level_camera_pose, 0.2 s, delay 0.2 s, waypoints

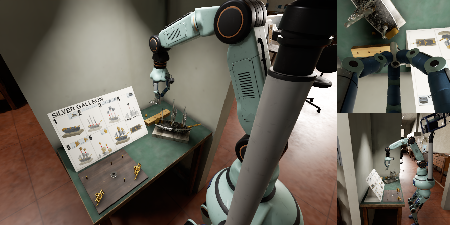R -27 431 728, 0 100 0, -99 0 -14, 6, tips 0 -10 146, 11 6 147, -9 6 146. Base. Camera 705, 3 60 80, 100 -5 0
R493608432500600500401500486006t500500500i500500500m500500500 B500500500

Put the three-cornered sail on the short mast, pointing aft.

R497614436500600500400500492000t500508496i489493493m509495495
